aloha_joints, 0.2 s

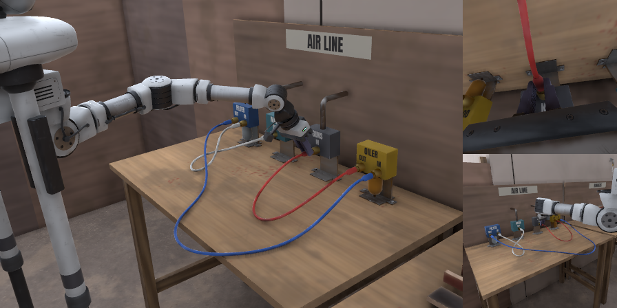R joints -1 95 99 66 100 61 128, 873 -393 113, 41 -24 -88, 34 93 -10, 15. Torso joints 688. Camera -365 -1060 680, 73 58 -37, 60 -80 -8
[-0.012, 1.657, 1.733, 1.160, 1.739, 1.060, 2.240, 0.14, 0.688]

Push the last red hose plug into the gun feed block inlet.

[-0.021, 1.658, 1.739, 1.173, 1.769, 1.032, 2.220, 0.00, 0.688]
